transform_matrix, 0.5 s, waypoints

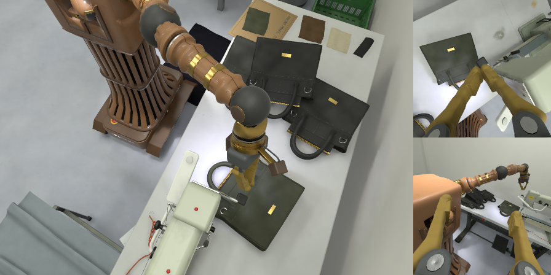R 354 -92 1238, -41 91 -7, 91 40 -7, 100. L 487 725 1101, 39 24 -89, 90 -29 32, 0. Camera 667 704 1750, -35 -15 -93, -41 91 1
right matrix: 0.037 0.912 -0.409 0.354 0.094 0.405 0.910 -0.092 0.995 -0.072 -0.070 1.238; gripper: 0.100
left matrix: 0.178 0.904 0.388 0.487 0.928 -0.285 0.239 0.725 0.327 0.318 -0.890 1.101; gripper: 0.000

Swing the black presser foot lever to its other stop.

right matrix: 0.037 0.911 -0.410 0.354 0.093 0.405 0.910 -0.093 0.995 -0.071 -0.070 1.238
left matrix: 0.132 0.912 0.388 0.495 0.939 -0.241 0.247 0.731 0.319 0.332 -0.888 1.089
